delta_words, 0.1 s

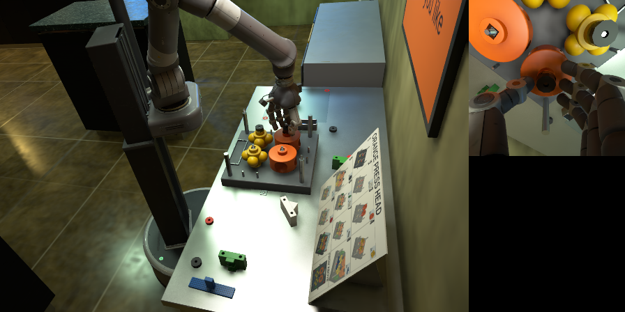R 94 724 1025, 0 100 0, -45 0 89, 38, tips 0 -32 176, 30 29 178, 0 30 178, -30 29 178. Base. Camera 863, -9 63 77, 99 14 0

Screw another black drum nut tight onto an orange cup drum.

R down 1 near 1 tipaway 0 close 3t500504500i500496500m500496500r500496500 B500500500
